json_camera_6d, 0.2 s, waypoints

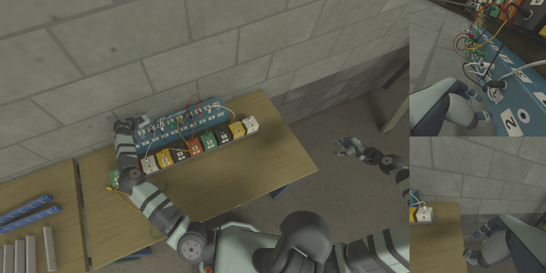R 546 49 890, -50 25 83, 28 -86 43, 16, tips 12 19 104, 13 59 105, 5 36 62, -8 34 56. L -314 -61 1140, -18 15 97, -77 59 -23, 13, tips 13 -21 105, 13 -58 105, 5 -37 62, -8 -34 56. Base. Camera 1915, -6 -46 -89
{"right": {"position": [0.546, 0.049, 0.890], "rotation": [-0.819, -0.451, -0.354, 0.284, -0.856, 0.432], "gripper": 0.016, "thumb": [0.012, 0.019, 0.104], "index": [0.013, 0.059, 0.105], "middle": [0.005, 0.036, 0.062], "ring": [-0.008, 0.034, 0.056]}, "left": {"position": [-0.314, -0.061, 1.140], "rotation": [0.608, 0.794, -0.010, -0.774, 0.589, -0.234], "gripper": 0.013, "thumb": [0.013, -0.021, 0.105], "index": [0.013, -0.058, 0.105], "middle": [0.005, -0.037, 0.062], "ring": [-0.008, -0.034, 0.056]}, "base": [0.000, 0.000, 0.000]}

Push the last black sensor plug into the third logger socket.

{"right": {"position": [0.546, 0.049, 0.890], "rotation": [-0.819, -0.452, -0.355, 0.285, -0.856, 0.432], "gripper": 0.016, "thumb": [0.013, 0.019, 0.104], "index": [0.013, 0.059, 0.105], "middle": [0.005, 0.036, 0.062], "ring": [-0.008, 0.034, 0.056]}, "left": {"position": [-0.320, -0.048, 1.116], "rotation": [0.608, 0.794, -0.011, -0.772, 0.589, -0.238], "gripper": 0.015, "thumb": [0.013, -0.020, 0.105], "index": [0.013, -0.059, 0.105], "middle": [0.005, -0.036, 0.062], "ring": [-0.008, -0.033, 0.055]}, "base": [0.000, 0.000, 0.000]}
